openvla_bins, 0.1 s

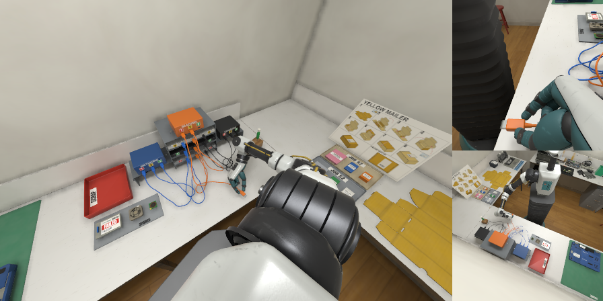R 71 197 745, 30 93 21, -89 35 -30, 6, tips 16 32 124, 15 60 126, 7 45 63, -10 43 56, -22 41 51. Base. Head -50 48. Camera 748, 0 -67 -75

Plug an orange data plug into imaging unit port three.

126 131 136 128 127 129 0 128 129 128 129 126 127 128 128 128 128 128 128 128 128 128 128 128 128 128 128
